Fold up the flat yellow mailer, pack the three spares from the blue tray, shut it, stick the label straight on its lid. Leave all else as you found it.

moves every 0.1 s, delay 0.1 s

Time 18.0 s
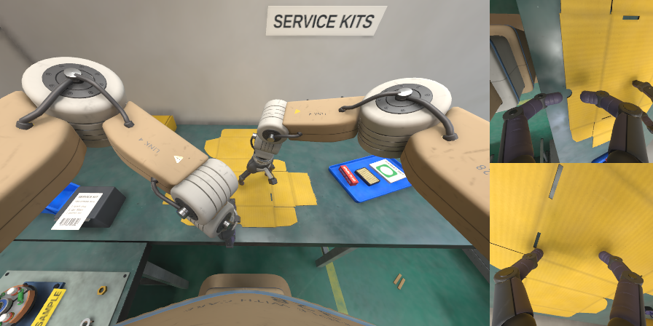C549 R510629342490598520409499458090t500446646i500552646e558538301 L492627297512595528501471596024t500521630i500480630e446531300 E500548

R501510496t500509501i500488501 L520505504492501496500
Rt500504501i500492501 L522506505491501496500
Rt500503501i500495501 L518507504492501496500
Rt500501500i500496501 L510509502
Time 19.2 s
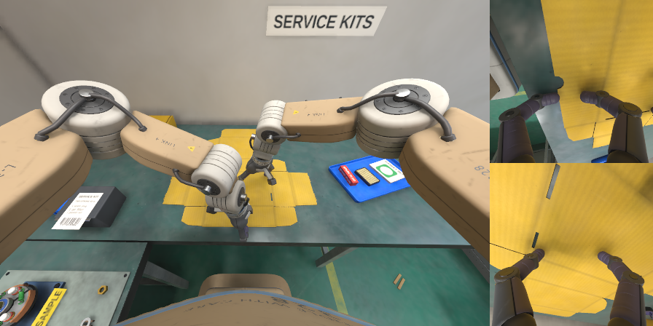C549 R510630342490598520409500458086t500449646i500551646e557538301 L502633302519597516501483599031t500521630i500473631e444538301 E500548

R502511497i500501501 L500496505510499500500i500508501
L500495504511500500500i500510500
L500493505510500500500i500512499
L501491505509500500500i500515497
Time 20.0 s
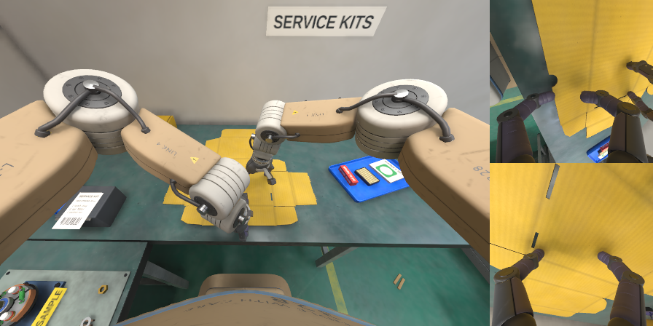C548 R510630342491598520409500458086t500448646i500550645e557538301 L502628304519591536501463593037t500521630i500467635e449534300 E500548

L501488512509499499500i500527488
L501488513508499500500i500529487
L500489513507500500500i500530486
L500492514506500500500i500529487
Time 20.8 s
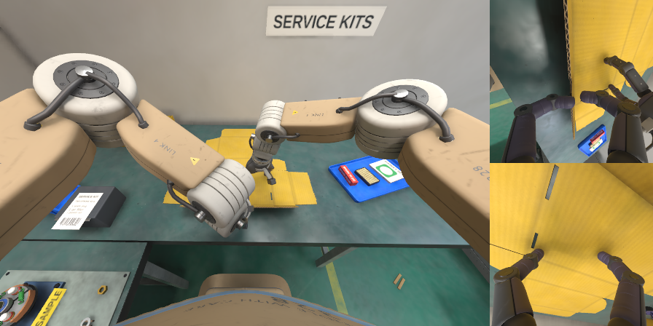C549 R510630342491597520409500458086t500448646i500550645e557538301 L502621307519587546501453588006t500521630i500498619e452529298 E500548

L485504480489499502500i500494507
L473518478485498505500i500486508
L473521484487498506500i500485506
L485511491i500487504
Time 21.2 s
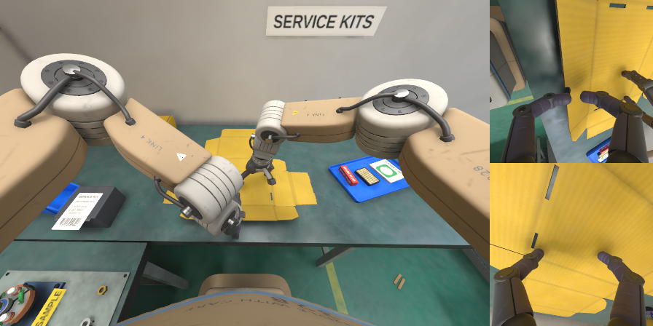C549 R510630342491598520409500458086t500448646i500550645e557538301 L494626299514594532501468595014t500521630i500490628e448530299 E500548

hold
Li500496501
hold
hold
L492504506500500501500
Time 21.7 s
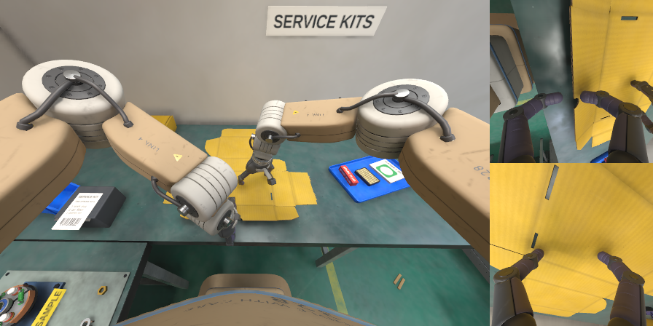C549 R510630342491598520409500458086t500447646i500550645e557538301 L492627298512595529501471596024t500521630i500480630e445532300 E500548

L484507511501499502500
L484506513
L491501512502500500500
L497492512505502497500
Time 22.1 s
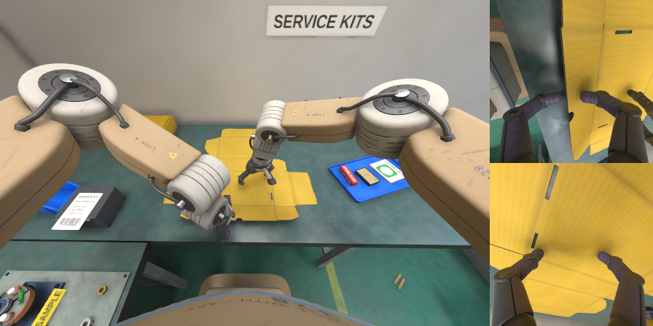C549 R510630342491598520409500458086t500447646i500550645e557538301 L487630303510595530500470595024t500521630i500480631e440533301 E500548

L499483512508503493500
L500480514508503492500
L500481516507502493500
L501483520505502495500i500503499
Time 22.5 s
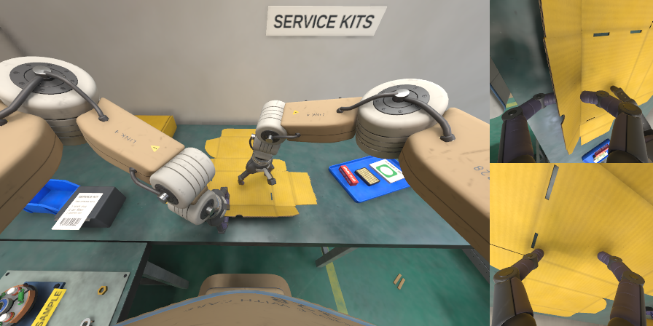C549 R510630342491597520409500458086t500447646i500550645e557538301 L486624309520590538501461592027t500521630i500477632e432530301 E500548

L501486522502502495500e475496499
L499490524499502496500i500506498e474497498
L497494526498501497500i500507498
L495499525495501499500i500508498
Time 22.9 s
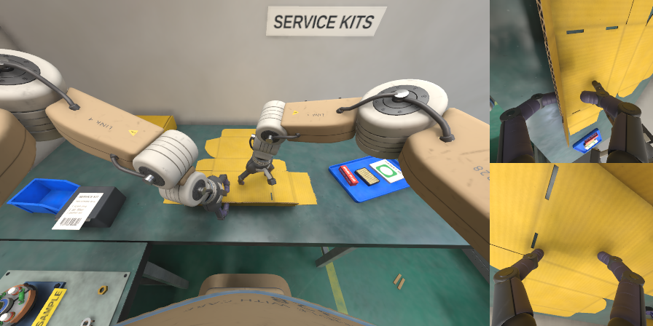C549 R510630342491597520409500458086t500447646i500550645e557538301 L486619316526588540501459591029t500521630i500475632e424529301 E500548

L493502524492500500500
L491505522491500500500i500509497
L489506519491500499500i500509497
L489507515493500499500
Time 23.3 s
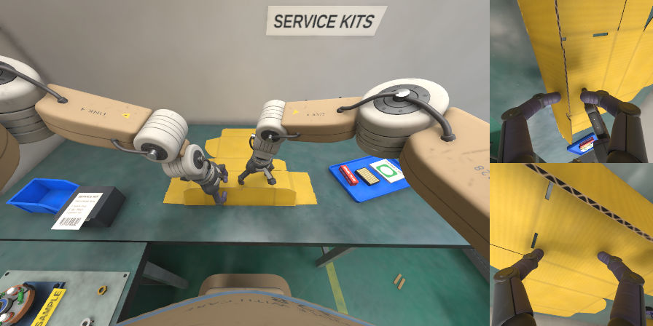C549 R510629342491597520409500458086t500447646i500550645e557538301 L484620326527591531501468595026t500521630i500478631e417530300 E500548

L491507512495500500500
L494506507497500501500
L493503502i500504499
L485501487501500501500
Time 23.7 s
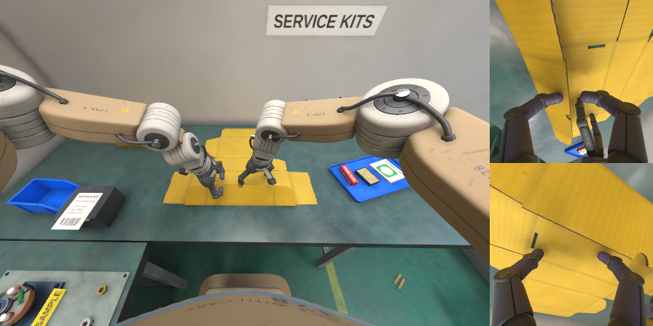C549 R510629342490597520409500458086t500447646i500550645e557538301 L481622330528593523501476597023t500521630i500481630e415532300 E500548

L475501472502500502500i500503500
L463506466
L454512468500499502500i500499502e460504485
L452517478499499502500i500498502e461507483
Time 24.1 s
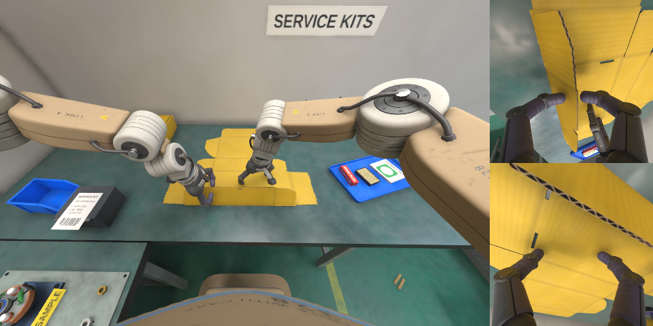C549 R510629342491598520409500458086t500447646i500550645e557538301 L468624320526593525501474596020t500521630i500484629e401532295 E500548

L457517488498500502500i500498501
L471511503498499501500i500497501
L488502516i500497500
L502496525500507502500
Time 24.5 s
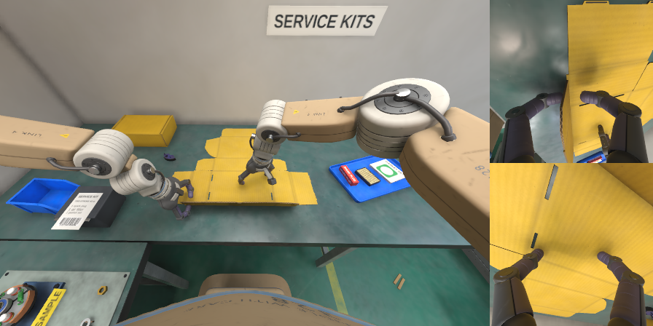C549 R510629342491598520409500458086t500447646i500550645e558538301 L454630316524594524500475597022t500521630i500482631e392535290 E500548

L511492528501518503500
L520490527503527503500
L526490522504531502500
L532491515505534501500e527493512
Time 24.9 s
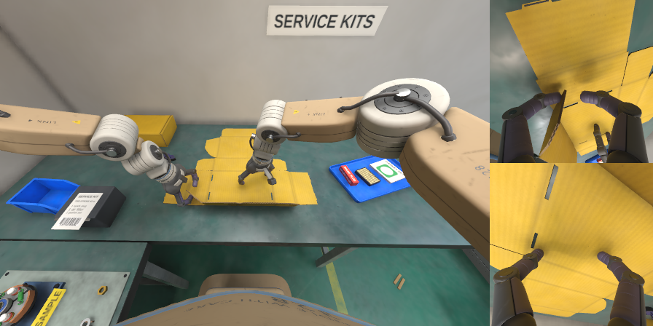C549 R510629342491598520409500458086t500447646i500550645e558538301 L457628327526595519522475594026t500521630i500478631e396533293 E500548

L535492508506534501500e528493511
L538494500506535502500i500502499e532495511
L538497493506536503500e534496510
L534500486505534503500e534496508
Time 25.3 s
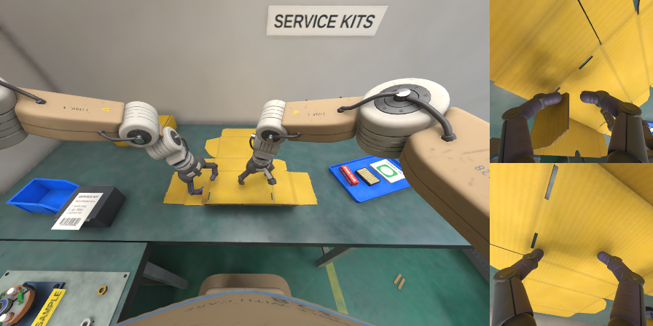C549 R510630342491598520409500458086t500447646i500550645e558538301 L473625331532594510569469565025t500521630i500479631e412530298 E500548

L530502480503532504500
L524505477503528504500i500502500
L519506477503524504500
L510503485501514503500
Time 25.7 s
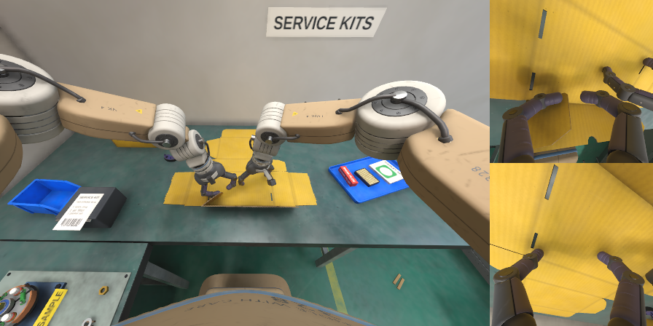C549 R510631342491598520409500458086t500447646i500550645e557538301 L483627324529596502591471531024t500521630i500480630e421530300 E500548

hold
hold
hold
L494495508506504500500i500499500
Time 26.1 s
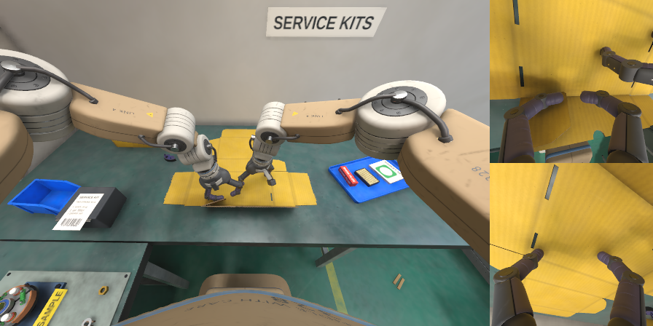C549 R510631342491598520409500458086t500447646i500550645e557538301 L485628320527596500595474519023t500521630i500481630e425529301 E500548

L487491516512508500500
L481490519510506500500
L478491518i500499501
L476492517
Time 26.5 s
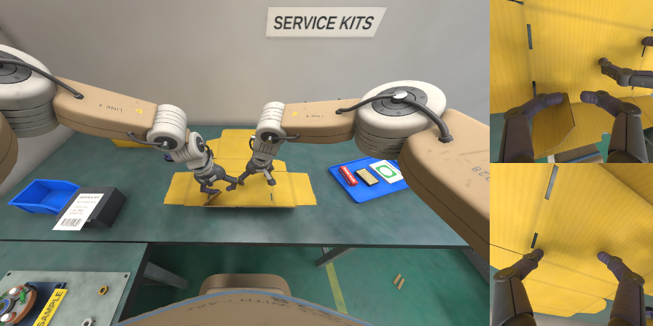C549 R510631342491598520409500458086t500447646i500550645e557538301 L481626326527596508596472508023t500521630i500480630e421526300 E500548

L475494516500500501500i500499500e484503497
L478498520500501502500e491507499
L481503527501502503500e500511502
L479507535502503504500e507513504
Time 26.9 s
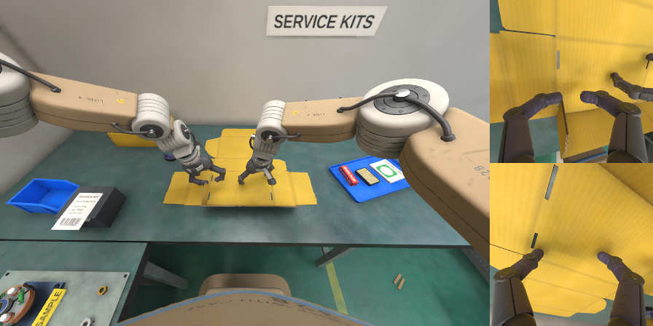C549 R510629342491598520409500458086t500447646i500550645e558538301 L470623334527596508596473508024t500521630i500480631e415526299 E500548

L475510541502503506500e513519507
L474510542503503506500e520521505
R503510495 L474509542503503506500e525526506
L477508538503502505500
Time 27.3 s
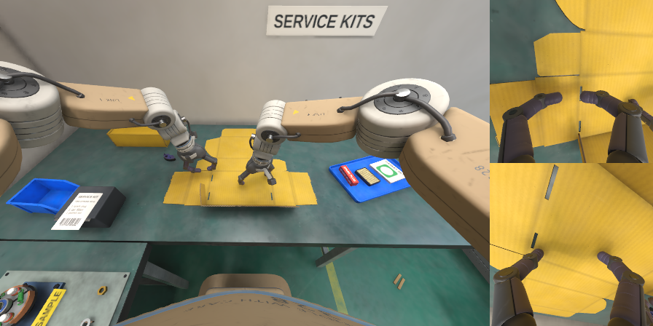C549 R510629342491598520409500458086t500447646i500550645e558538301 L458628353519598510598480502025t500521630i500479630e422536301 E500548

L482507530502501504500
L491508517502501503500
L499509506e516517499
L501508500e509513499
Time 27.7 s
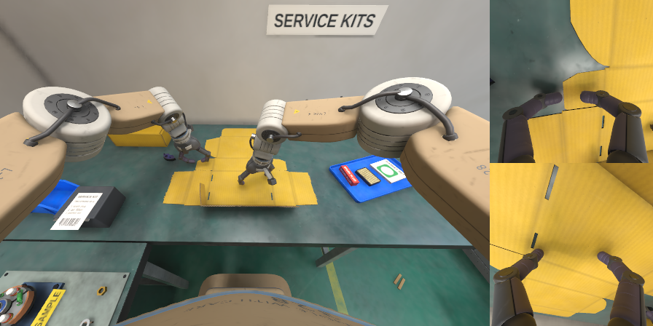C549 R510629341491597520409500458086t500447646i500550645e558537300 L452631363516598511599484499025t500521630i500479630e432543301 E500548

L502505498e506509499
L505501498
L508500498500500499500
L509499498i500500501
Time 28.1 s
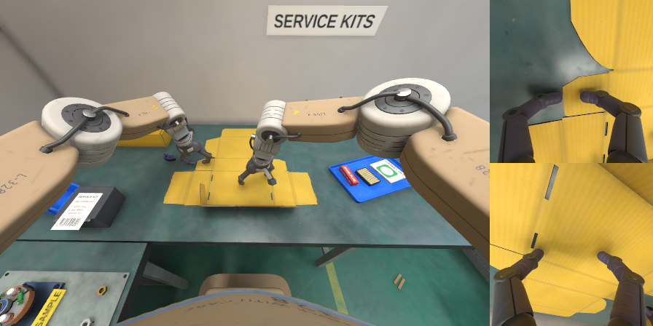C549 R510630342490597520409500458086t500447646i500550645e558538300 L452633364515598512599485499024t500521630i500479630e433545301 E500548

L510499497500500498500
R503511496 L508498497500500495500i500503501
L505497497500501491500
L504495497500501489500i500508500
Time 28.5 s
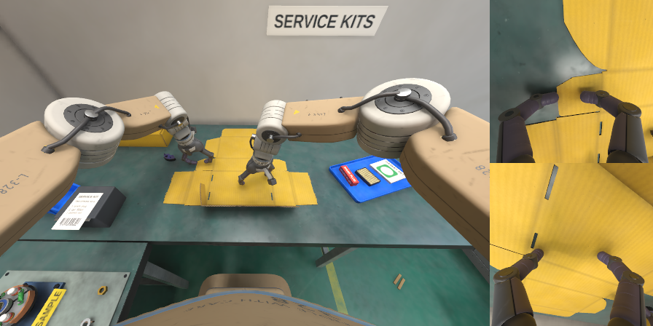C549 R510630342491598520409500458086t500447646i500550645e558538301 L455633364519597512598481500031t500521630i500473631e431545302 E500548

L504492498500500489500i500509499
L505489498500500488500i500511498
L506485498500500486500i500513496
R503510495 L509482498500501484500i500515495
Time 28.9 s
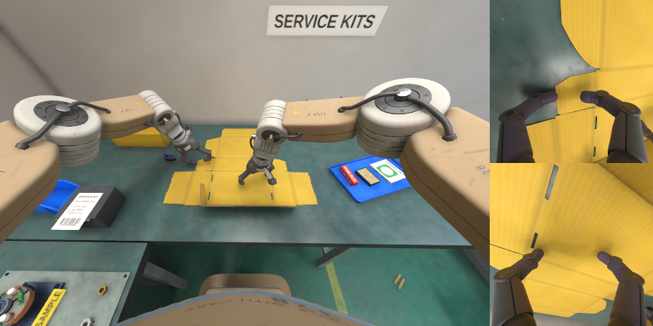C549 R510630342491598520409500458086t500447646i500550645e558538301 L455630364532594512595468500032t500521630i500472634e424544301 E500548

L513481498500501485500i500517494
L520481498500501488500i500518493
L526482497500501491500i500519494
L532488496i500517496
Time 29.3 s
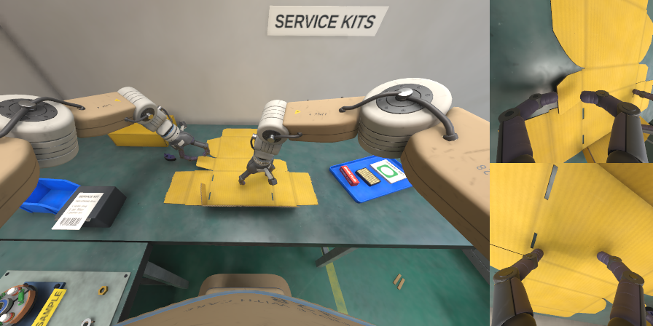C549 R511630342491598520409500459086t500446646i500549645e559538301 L457623364548587513587451500029t500521630i500475630e417543300 E500548

L532494496i500508502
R502511496 L530494498500499502500i500500504
L528492499501499505500i500498504
R502510496 L529498499502499504500i500495504
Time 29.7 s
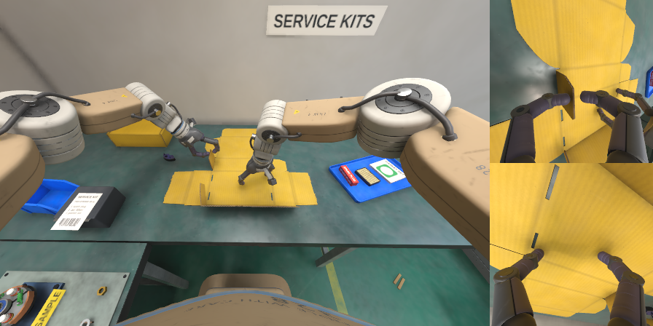C549 R510630342491598520409500459086t500447646i500550645e558538300 L469619363551585512586449500013t500521630i500490627e420541301 E500548

L529506499503498501500i500494503
L527512499504498500500i500493502
L524515498504498500500i500493502
L519516498503498500500i500494501
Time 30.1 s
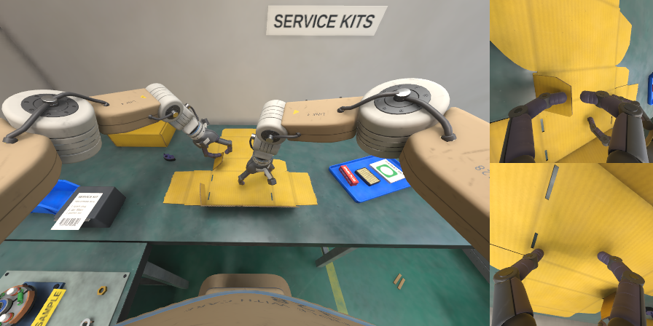C549 R510630342491598520409500459086t500447646i500550645e557538301 L481622364547586517588452499020t500521630i500484630e428544302 E500548

L513515498503499500500i500495501
L507509499
hold
Li500498500
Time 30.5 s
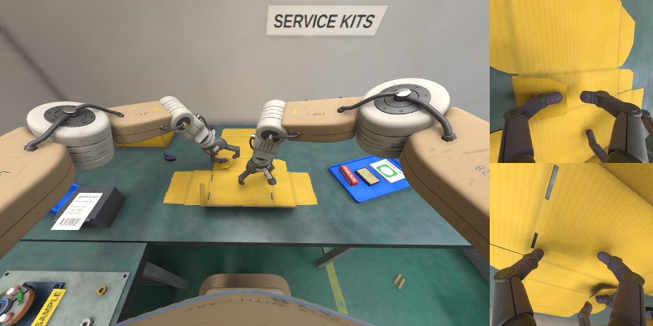C549 R510630342491598520409500459086t500447646i500550645e557538301 L486627364547586520588452499025t500521630i500479631e429547301 E500548

Li500499500
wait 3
L501499498
Li500500499
hold
Li500501500
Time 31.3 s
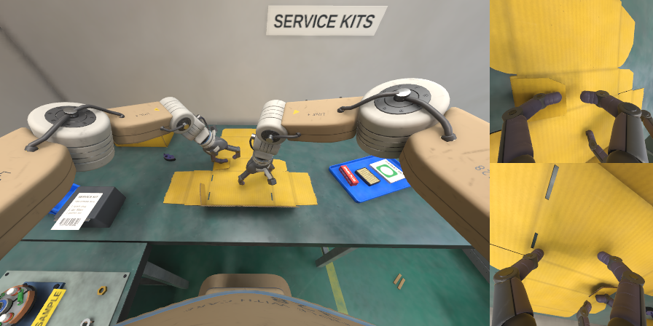C549 R510630342491598520409500459086t500447646i500550645e557538301 L486627364547586520588452499026t500521630i500478631e429547301 E500548

Li500501500
L499497499
L493488499498501503500
L486480499497501505500
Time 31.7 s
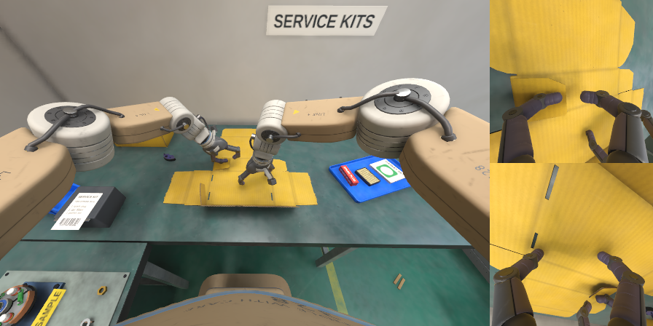C549 R510630342491598520409500459086t500447646i500550645e557538301 L486627364547586520588452499025t500521630i500479630e429547301 E500548

L480478499498501504500
L475481499
L470483499
L469486499
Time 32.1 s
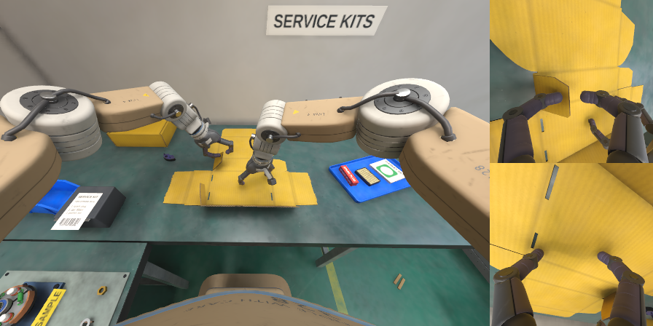C549 R510630342491598520409500459086t500447646i500550645e557538301 L478619364543589518590456499024t500521630i500480630e426540301 E500548

L466486499
L465488497499500501500
L467498489499500504500
L469509479499501507500
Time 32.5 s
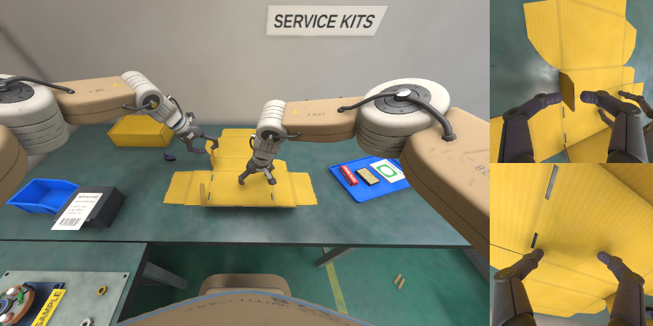C549 R510630342491598520409500459086t500447646i500550645e558538301 L464614363543589517590457499024t500521630i500480630e415535300 E500548

L466518471498501510500
L461522466497501511500
L460522465498501512500
L460522465498501512500
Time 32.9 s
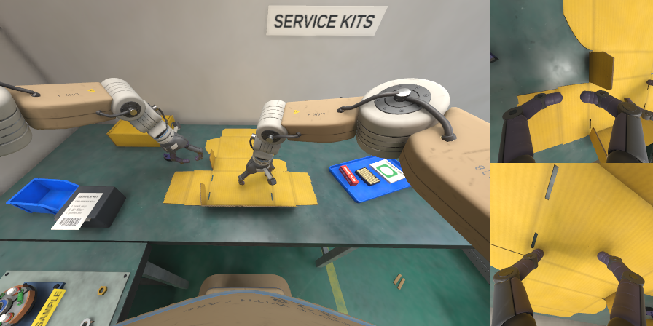C549 R510630342491598520409500459086t500447646i500550645e558538301 L446622351530594514595470499024t500521630i500480630e400534294 E500548

L465519469498500511500
L471516474498500509500
L484513485
L495512494
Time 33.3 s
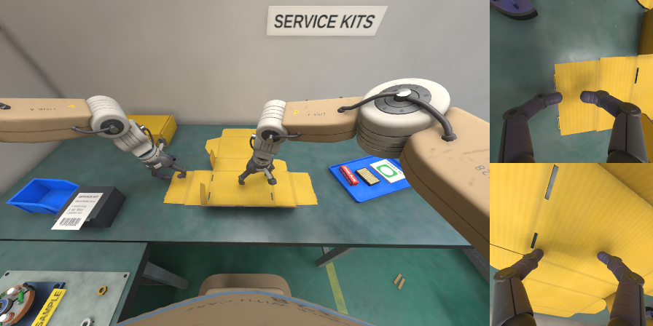C549 R510630342491598520409500459086t500447646i500550645e558538301 L432630339516598512599484499024t500521630i500480630e393535291 E500548

L501508499500500501500
L503504500
L506501499500500500500
R502510496 L508499499500500499500
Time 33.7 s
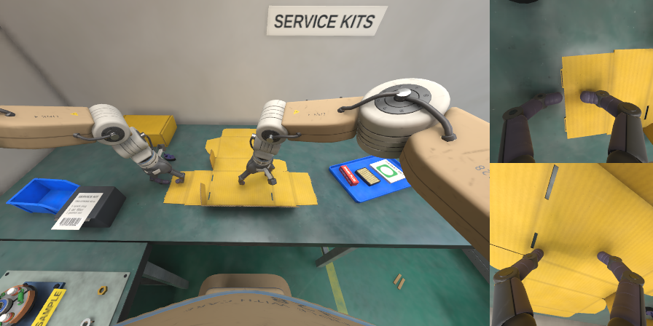C549 R510630342491598520409500459086t500447646i500550645e558538301 L432633338515598512599485499024t500521630i500480630e394537291 E500548

L509499499i500500501
L509499499500500498500
L508497499500500495500
L506496499500500491500
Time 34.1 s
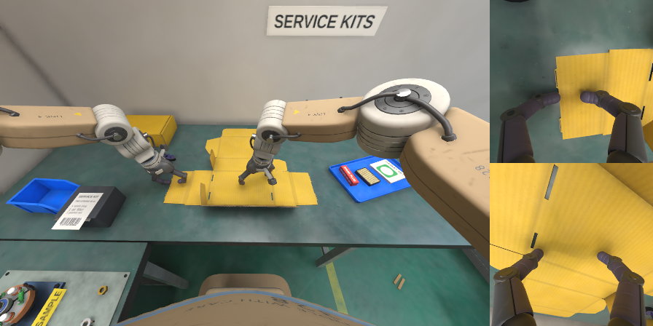C549 R510630342491598520409500459086t500447646i500550645e558538301 L434633338516598512599484499028t500521630i500476631e395537292 E500548

L505495499500501490500i500507500
L505493500500501490500i500509499
L505491500500500490500i500511498
L506489500500500491500i500513496
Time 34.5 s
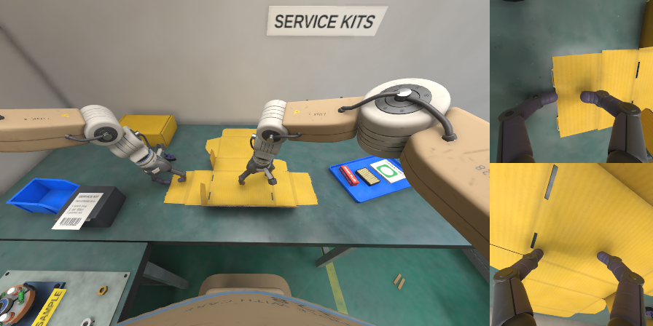C549 R510630342491598520409500459086t500447646i500550645e558538301 L435631338528595512596472499032t500521630i500472633e390538289 E500548

L507487500500500493500i500515495
L509487500500501493500i500517494
L511487500500501492500i500518493
L512487500501501492500i500521492
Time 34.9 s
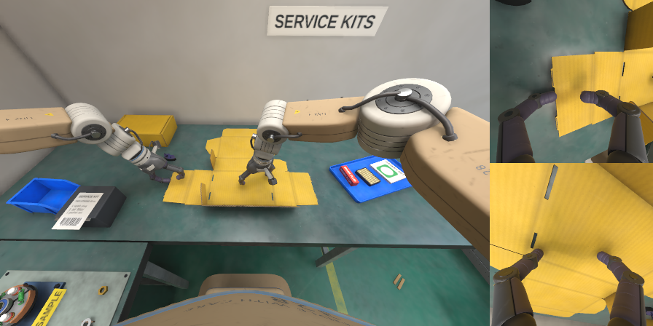C549 R511630342491598520409500459086t500447646i500549645e559538301 L436627338538592511592462500034t500521630i500470634e386537286 E500548

L513488500501500493500i500522492
L514490500500500493500i500523492
L513494499500501495500i500522493
L509498499500501498500i500518497
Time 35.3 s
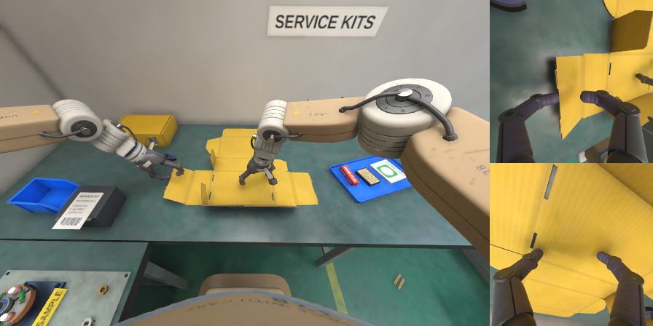C549 R511630342491598520409500459086t500446646i500549645e559538301 L438622339545589512589455500021t500521630i500483625e384537284 E500548

L498501499500501504500i500508503
L487503499500500509500i500500506
L484512500500500513500i500494508
L487520500501500514500i500490507
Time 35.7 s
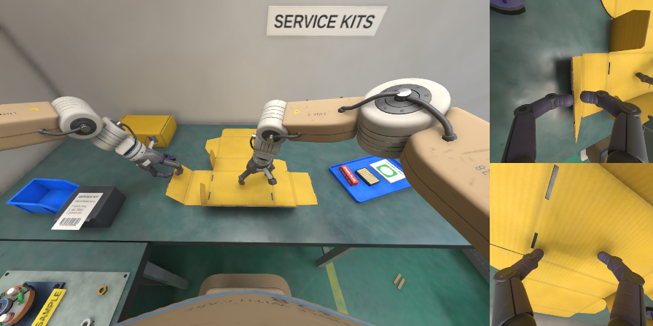C549 R510630342491598520409500459086t500447646i500550645e558538301 L434623339538592511592462499009t500521630i500494625e386535286 E500548

L492516500501500510500i500488505
Li500489502
hold
hold
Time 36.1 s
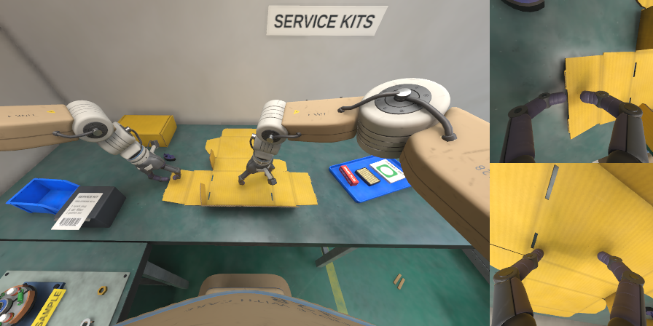C549 R510630342491598520409500459086t500447646i500550645e558538301 L431629339528595512596472499022t500521630i500482631e388536287 E500548

hold
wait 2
L502499499
hold
hold
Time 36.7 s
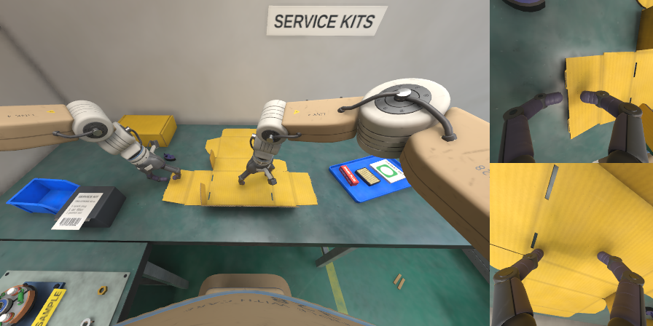C549 R510630342491598520409500459086t500447646i500550645e558538301 L431628339528595512596472499024t500521630i500480630e388536287 E500548

hold
L505507499500500504500
L510513499500500506500
L513510499500500504500
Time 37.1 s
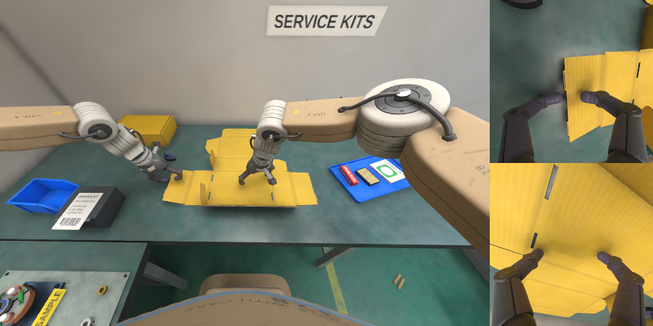C549 R510630342491598520409500459086t500447646i500550645e558538301 L433632339523596512597477499024t500521630i500480630e391537290 E500548

L512502498
L511492492500500495500
L508484486500500489500t500501501
L508473489500500486500
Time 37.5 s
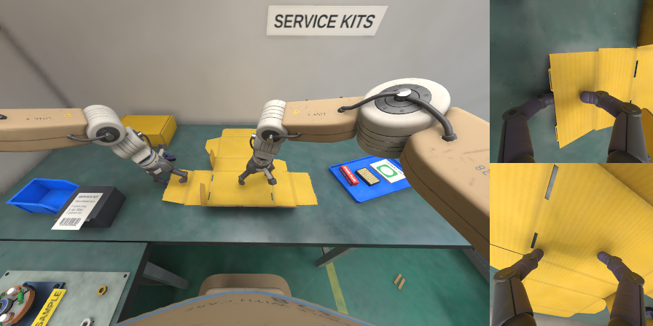C549 R510630342491598520409500459086t500447646i500550645e558538301 L437630336529595512596471499025t500521630i500479631e388537287 E500548

L512464495500500485500
L520458499499500486500
L527457499499500488500
L536459499500500492500
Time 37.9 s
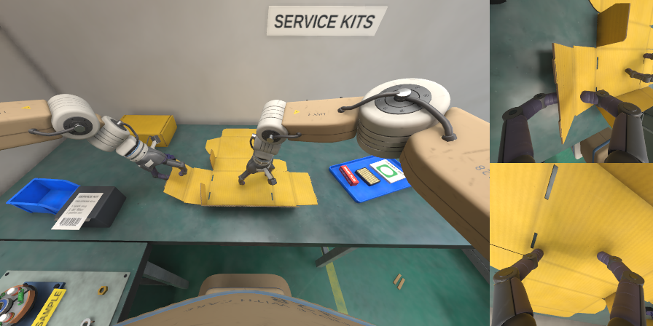C549 R510630342491598520409500458086t500447646i500550645e558538301 L445613335547587512588452499026t500521630i500478631e383534283 E500548

L542464499500500496500
L548471499500500501500i500502500
L551480498500501505500i500502499
L551489499500500508500i500503499
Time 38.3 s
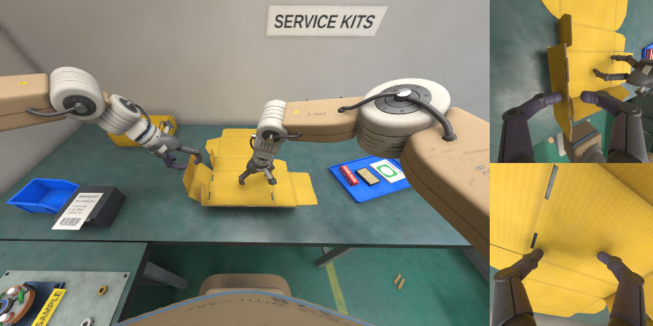C549 R510630342491598520409500459086t500447646i500550645e558538301 L464602335547587512588453499026t500521630i500479631e392528289 E500548

L547496499500500508500
L530498499500500505500
L511499498
L501499499
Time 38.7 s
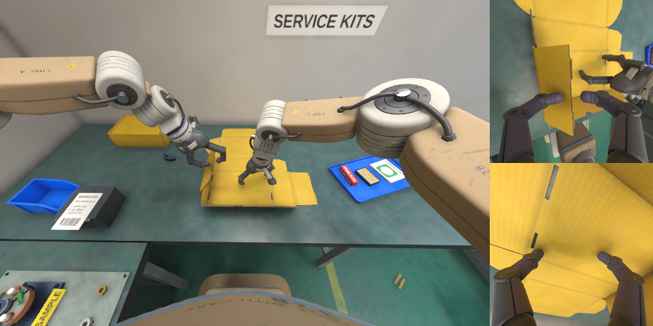C549 R510630342491598520409500459086t500447646i500550645e557538301 L476601334540591511592460499024t500521630i500480630e404525295 E500548

Li500501500
hold
Rt500500501 L491499499i500500501
Rt500499501i500504502 L472498500499501499500
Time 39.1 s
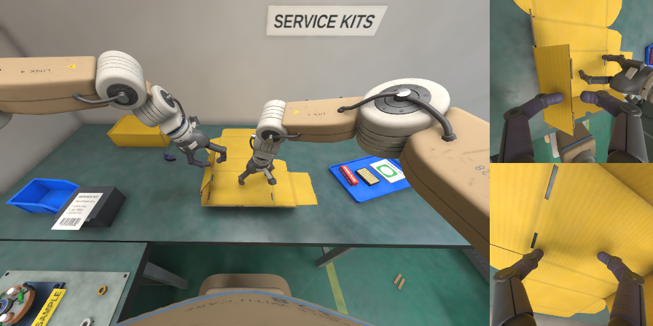C549 R510630342491598520409500458086t500447646i500550645e558538301 L476601334541591511591459499023t500521630i500481630e405525295 E500548

Rt500497500i500505501 L456500500499501498500i500499501
Ri500506501 L450505500499500498500
Rt500496500i500507501 L449510500499500498500i500499500
Ri500509501 L453514500
